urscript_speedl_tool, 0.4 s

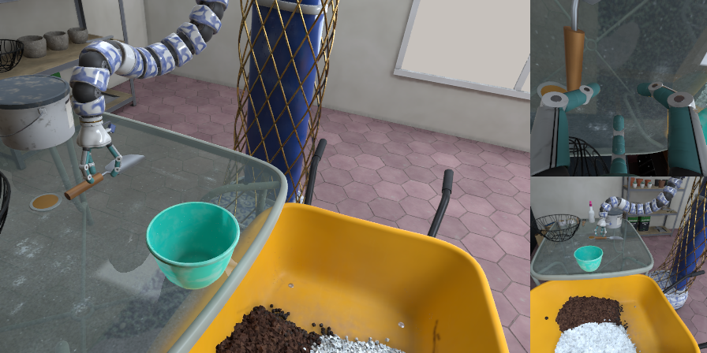R -449 658 916, 3 98 -20, 74 -16 -66, 61, tips 0 -39 147, 33 19 146, -34 19 147. Camera 1474, 4 57 82, 100 -7 0

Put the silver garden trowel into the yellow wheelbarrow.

speedl(in_tool([0.001, -0.104, -0.006, 0.10, 0.18, -0.31]), a=5)
rq_move(143)
set_thumb([0.000, 0.000, 0.000])
set_index([0.000, 0.000, 0.000])
set_middle([0.000, 0.000, 0.000])
